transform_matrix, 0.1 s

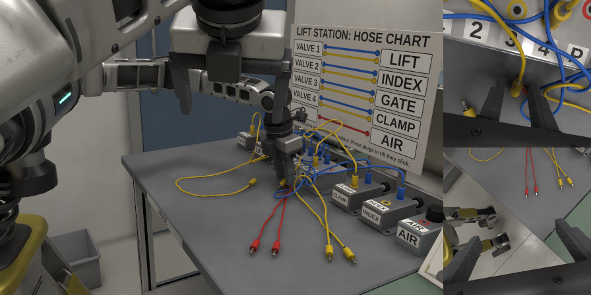R 358 -206 318, 10 51 -85, 96 -28 -5, 100. L 559 217 31, 18 7 -98, 35 -94 0, 30. Base. Camera 287 -673 431, 12 94 -33, 99 -12 0
right matrix: 0.265 0.959 0.102 0.358 0.812 -0.278 0.513 -0.206 0.520 -0.053 -0.852 0.318; gripper: 0.100
left matrix: 0.918 0.351 0.185 0.559 0.344 -0.937 0.068 0.217 0.197 0.001 -0.980 0.031; gripper: 0.030
base: 0.000 0.000 0.000

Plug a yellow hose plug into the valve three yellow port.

right matrix: 0.265 0.959 0.101 0.358 0.812 -0.278 0.513 -0.206 0.520 -0.053 -0.852 0.318
left matrix: 0.919 0.350 0.183 0.559 0.344 -0.937 0.068 0.217 0.195 0.000 -0.981 0.030
